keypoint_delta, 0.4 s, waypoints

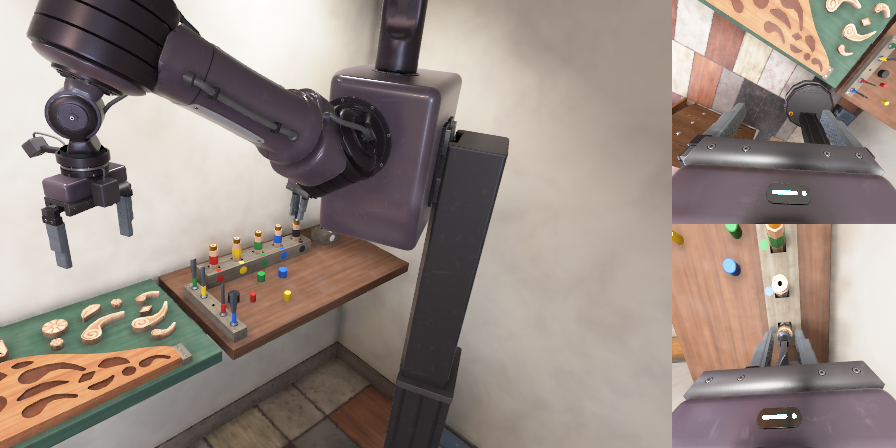R -76 622 1368, -15 98 -14, -70 0 72, 31. L -349 365 624, 0 100 0, 36 0 93, 110. Base. Camera 765, 4 43 90, 100 -9 0

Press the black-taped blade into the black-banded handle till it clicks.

R501493500500500499500500499 L500500499500500501500500501 B500500500
